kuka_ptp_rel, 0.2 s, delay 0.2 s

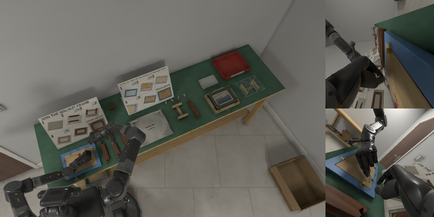R joints 86 43 -127 79 5 43 55, 472 -144 68, 11 42 -90, 0 91 42, 0, tips 15 35 124, 16 58 125, 6 44 74, -10 40 66, -22 39 60. L joints 64 23 -113 99 -40 -28 49, 432 -89 41, 79 -30 -54, 24 96 -18, 0, tips 15 -41 124, 17 -51 125, 7 -45 63, -10 -43 56, -22 -42 51. Torso joints 391. Base. Camera -244 -359 1709, 41 -21 -89, -43 -90 1

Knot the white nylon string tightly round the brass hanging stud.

R: PTP_REL {A1 0.43, A2 -0.65, A3 -0.27, A4 1.16, A5 -1.69, A6 -2.81, A7 5.37}
R: GRIP(0.7)
L: PTP_REL {A1 -0.14, A2 -0.02, A3 0.05, A4 -0.12, A5 -0.16, A6 0.06, A7 0.06}
